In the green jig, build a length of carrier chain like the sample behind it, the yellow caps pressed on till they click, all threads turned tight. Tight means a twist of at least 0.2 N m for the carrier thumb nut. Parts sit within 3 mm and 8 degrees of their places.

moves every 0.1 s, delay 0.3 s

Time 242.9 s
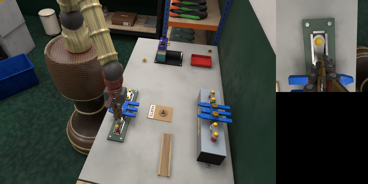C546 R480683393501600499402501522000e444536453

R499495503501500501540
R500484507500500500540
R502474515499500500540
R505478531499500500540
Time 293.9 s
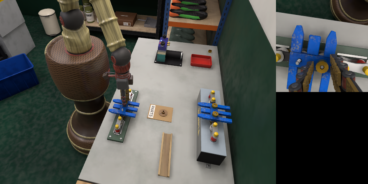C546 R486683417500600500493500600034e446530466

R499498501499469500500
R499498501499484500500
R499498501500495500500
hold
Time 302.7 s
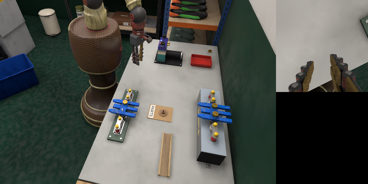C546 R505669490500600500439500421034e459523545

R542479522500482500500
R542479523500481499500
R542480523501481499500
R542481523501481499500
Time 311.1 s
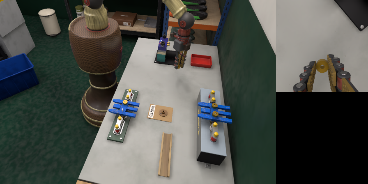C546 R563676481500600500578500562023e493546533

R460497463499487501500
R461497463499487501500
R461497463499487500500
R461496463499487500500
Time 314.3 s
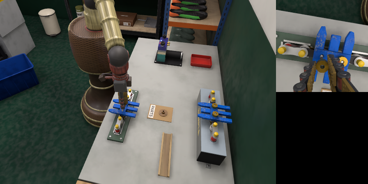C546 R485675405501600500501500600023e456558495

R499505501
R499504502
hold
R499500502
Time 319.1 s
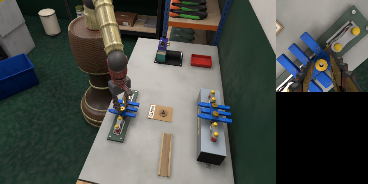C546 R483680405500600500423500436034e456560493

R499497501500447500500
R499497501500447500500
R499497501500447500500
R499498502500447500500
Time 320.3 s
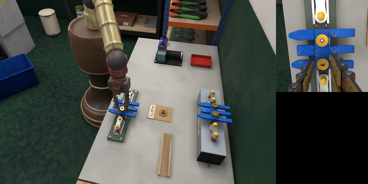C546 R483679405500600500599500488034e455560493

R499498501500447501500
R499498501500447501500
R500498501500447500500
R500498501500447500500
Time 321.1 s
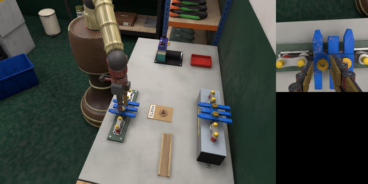C546 R483679404500600500512500599034e456560493

R500499501500447500500
R499499501500447500500
R499499502500447500500
R499500502499450500500
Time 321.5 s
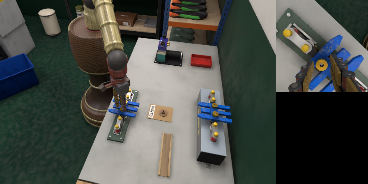C546 R483679405500600500439500579034e456560493

R500503502499461500500
R500506501500474500500
R499505501500487500500
hold
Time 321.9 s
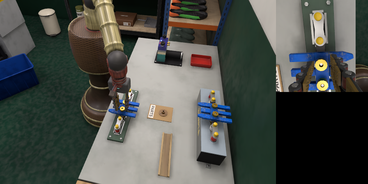C546 R483680405500600500401500517034e456560493

hold
R499497502500501500466
hold
hold
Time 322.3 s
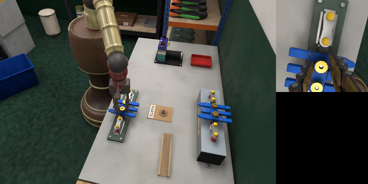C546 R483682405500600500400500500034e456561493

hold
hold
hold
R499498501
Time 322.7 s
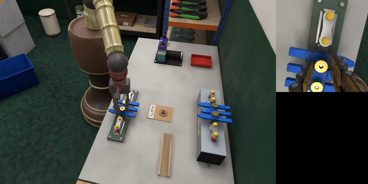C546 R483682405500600500400500500033e456561493

hold
hold
hold
R499498501500501499500
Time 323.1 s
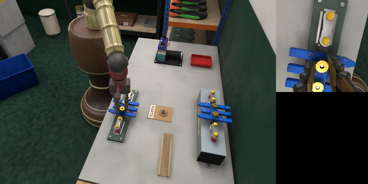C546 R483682405500600500400500500023e456561493

R499498501500511499500
R499498501500523500500
R499498501500536500500
R499498501500546500500
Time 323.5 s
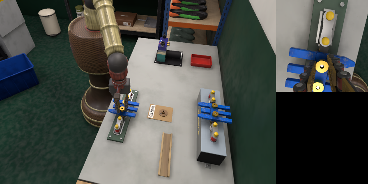C546 R483682405500600500400500503023e456561493

R499498501499551500500
R499498501499552500500
R498498500500552500500
R498498500500552500500
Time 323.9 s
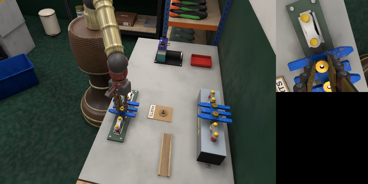C546 R483682405500600501417500556023e456561493

R498498501499552500500
R498498501499552500500
R498498501500552500500
R498498501500552500500
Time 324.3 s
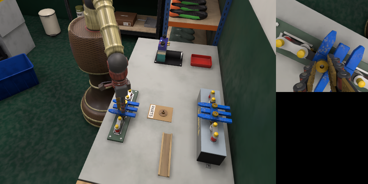C546 R483682405500600501480499598023e456562492

R498498501499551500500
R498498501499551500500
R498498501500552501500
R498498501500552501500
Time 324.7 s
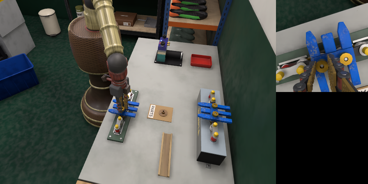C546 R483682405501600501554499584023e456562492

R498498502500552501500
R498498502499552500500
R498498502499552500500
R498498502500552500500
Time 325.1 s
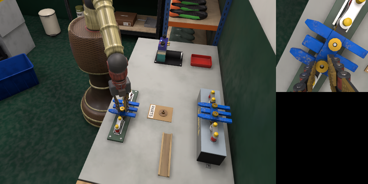C546 R483682405500600501597500524023e456562492

R498498502500552500500
R498498502500552501500
R498498502500552501500
R498498502500551500500
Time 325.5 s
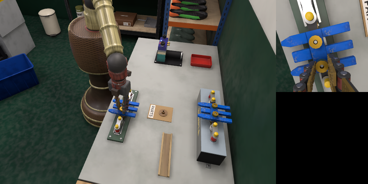C546 R483682405501600500586499449023e455561493

R499498502500551500500
R499498502500552500500
R499498502500552500500
R499498502500552500500
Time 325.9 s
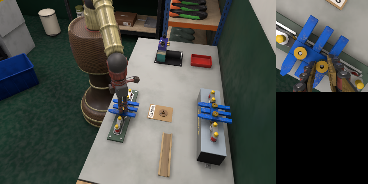C546 R483683405501600500527500404023e456561493

R499498502500552500500
R499498501500550500500
R499498501499542500500
R499498501499531501500
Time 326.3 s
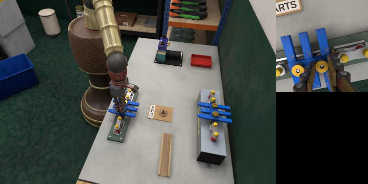C546 R483683405501600501453501412023e456561493

R499498501500517501500
hold
hold
R499498501500499500511
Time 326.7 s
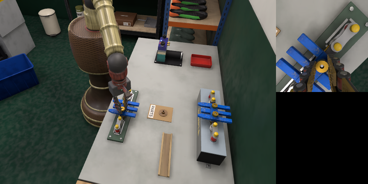C546 R483683405500600500413500450023e456561493

hold
hold
hold
hold
R499498502
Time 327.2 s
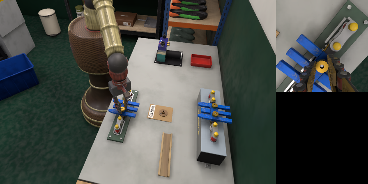C546 R483683405500600500413500451023e456562492

R499497502499499500500
R499493502499492500500
R500490501500483500500
R500491501500468500500
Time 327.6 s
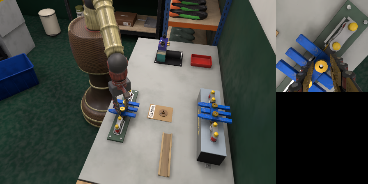C546 R483683405500600500413500451034e456562492

R499495501500454500500
R499496502500448500500
R499496501500447500500
R499497501500447500500
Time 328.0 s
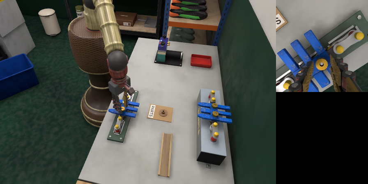C546 R483680405500600500435500424034e456560493

R499498501500447500500
R499498502500447500500
R499498501500448500500
R498498501500448500500
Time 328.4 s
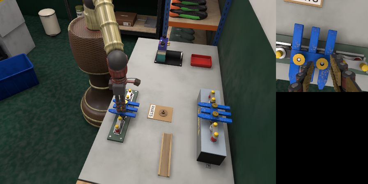C546 R483680405500600500508500400034e456560493

R498498501500447500500
R499498501499447500500
R499498501499447500500
R499498501500447500500
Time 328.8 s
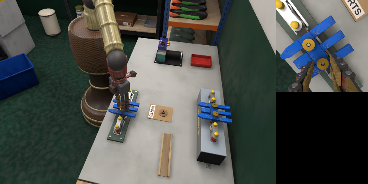C546 R483680405500600500576500435034e456560493

R499498501500447500500
R499498501500447500500
R499498501500447500500
R500497501499447500500
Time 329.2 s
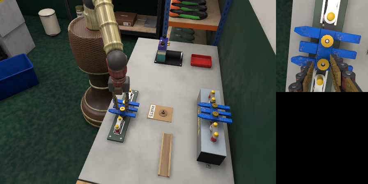C546 R483680405500600500600500507034e455560493

R500498501499448500500
R499498501499448500500
R499498501500447501500
R499498501500447501500
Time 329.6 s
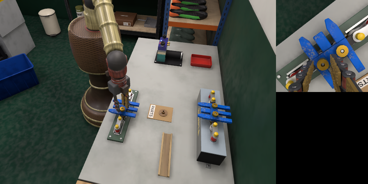C546 R483680405500600500565500576034e455560493

R500498502500447500500
R500498502500447500500
R499498501499447500500
R500498501499447500500
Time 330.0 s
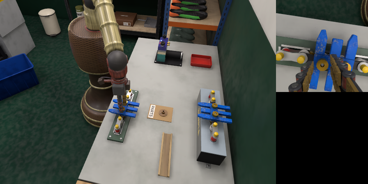C546 R483680404500600500493500600034e456560493

R499499502500447500500
R500499502500447500500
R499501501500450500500
R499504501500461500500
